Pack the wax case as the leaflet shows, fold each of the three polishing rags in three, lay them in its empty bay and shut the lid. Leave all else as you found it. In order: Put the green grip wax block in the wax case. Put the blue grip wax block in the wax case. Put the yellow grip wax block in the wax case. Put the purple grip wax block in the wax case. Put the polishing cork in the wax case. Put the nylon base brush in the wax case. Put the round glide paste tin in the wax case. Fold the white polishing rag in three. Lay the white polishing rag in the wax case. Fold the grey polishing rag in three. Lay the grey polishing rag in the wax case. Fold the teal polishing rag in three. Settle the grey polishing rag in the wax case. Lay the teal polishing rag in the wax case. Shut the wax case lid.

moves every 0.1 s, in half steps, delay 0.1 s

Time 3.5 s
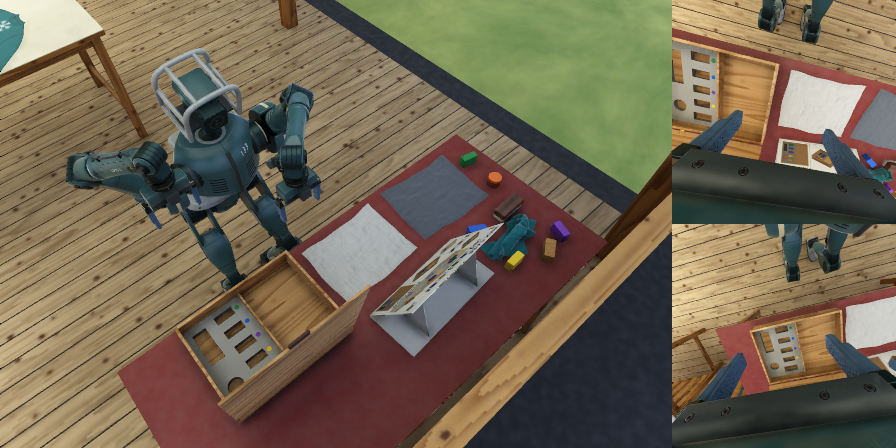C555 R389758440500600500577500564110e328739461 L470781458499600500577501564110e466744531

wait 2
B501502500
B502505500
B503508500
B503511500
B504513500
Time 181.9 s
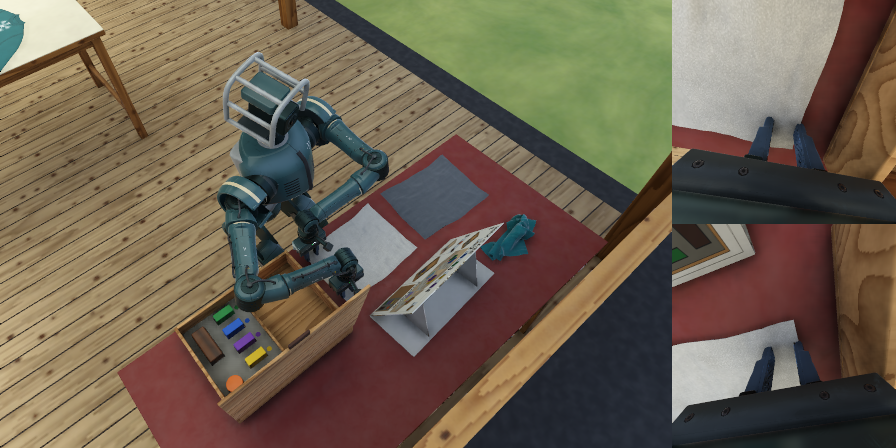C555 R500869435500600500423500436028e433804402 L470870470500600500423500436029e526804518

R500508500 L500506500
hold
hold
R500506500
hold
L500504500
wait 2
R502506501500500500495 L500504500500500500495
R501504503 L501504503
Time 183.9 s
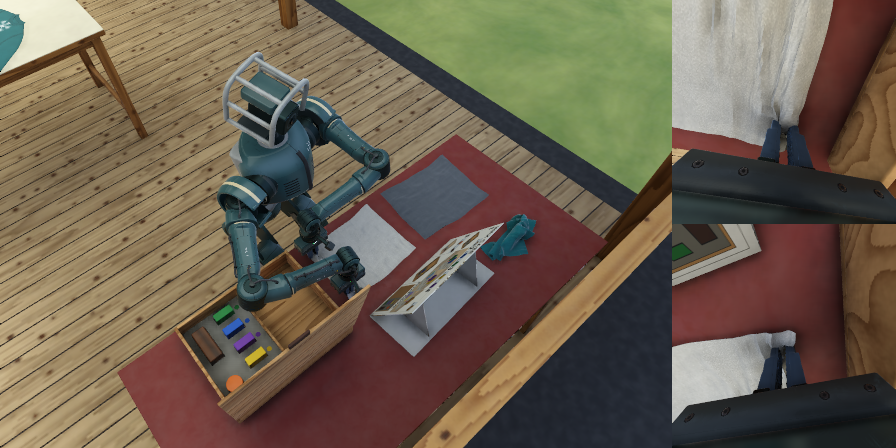C555 R501869436500600500423500436003e435804402 L472870471499600500423499436009e528804520

R504506501500500500497 L503506503503500499497
R504506501 L505506504
R504506501 L503504503500500500497
L503504503
hold
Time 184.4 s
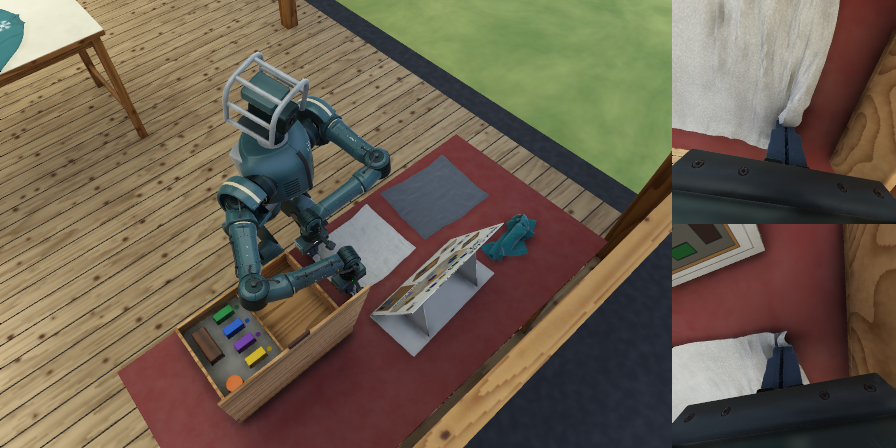C555 R502869437500600499423500436002e436804403 L472870472500600500423500436002e528804520

L502506501
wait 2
R502498501 L503500503503500499500
R505490504 L505492504
R509480505 L506480506502500501500
R510470507499500502500 L510470509499500502500
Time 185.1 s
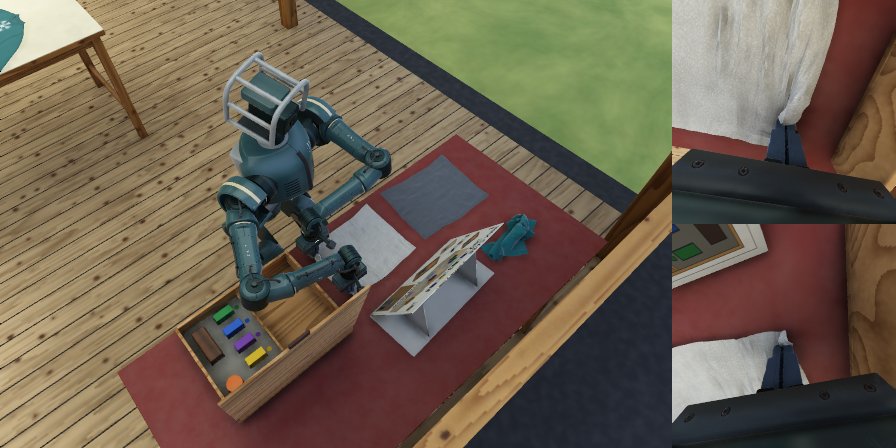C555 R503868437500600500423500436002e436804403 L473869472500600500423500436002e529803520

R512468510499500504500 L513468511497500503500
R515470513496500505500 L513472512496500505500
R518474516494500506500 L517474514496500507500
R518480516493500508500 L518478516493500508500
R520482517493500510500 L520482517493500510500
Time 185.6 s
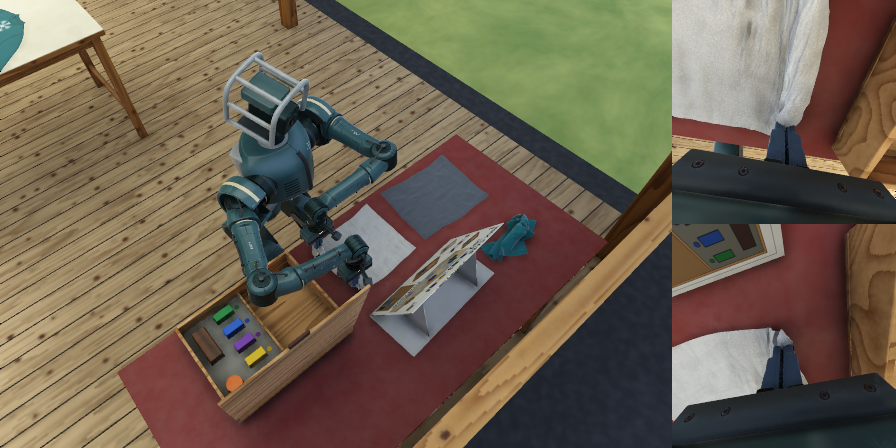C555 R507860441495600496424493436002e445800405 L477861476495600496424493436002e535800528

R522484517493500510500 L522484517493500510500
R524486518493500510500 L522484517493500510500
R523488520493500510500 L523488520493500510500
R523492520491500510500 L523494520493500510500
R525498520491500508500 L523498520493500510500
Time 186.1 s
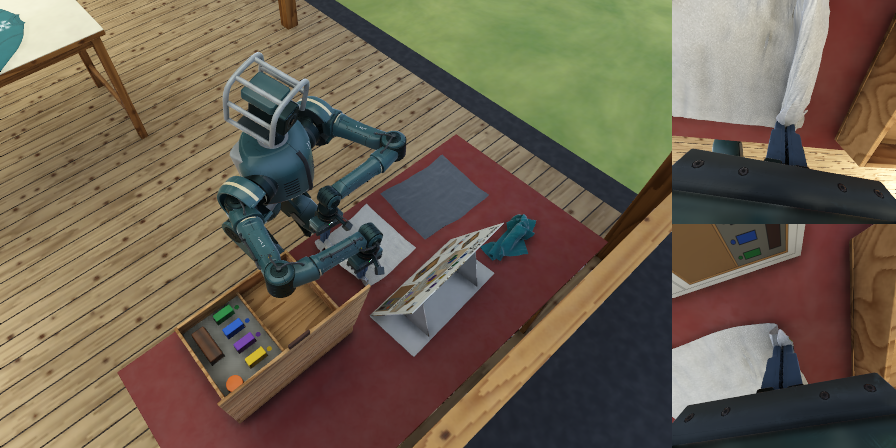C555 R512857445486598490425483437002e455798410 L482858480487599490425483437002e542801537

R525502520491500508500 L523500520493500510500
R523504522493500510500 L525502520491500510500
R523504522493500510500e546494535 L525504520491500510500
R523506520491500510500 L525506520493502510500
R524510518491500508500 L524510518493502508500
